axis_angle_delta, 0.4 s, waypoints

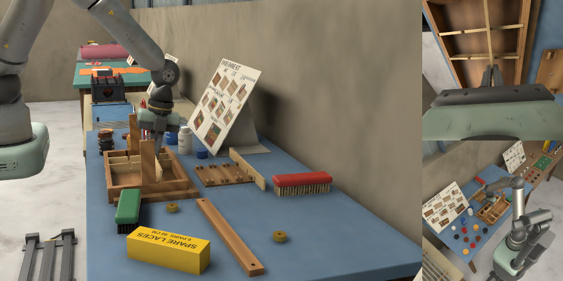R 438 -181 65, -18 0 -98, 98 0 -18, 4. Base. Camera 289 -1325 441, 25 93 -28, 96 -26 0

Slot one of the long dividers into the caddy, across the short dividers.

position: 0.2 -0.1 -0.4; rotation: 0.01 -0.99 0.11 2.3; gripper: 0.0
base: 0.0 0.0 0.0
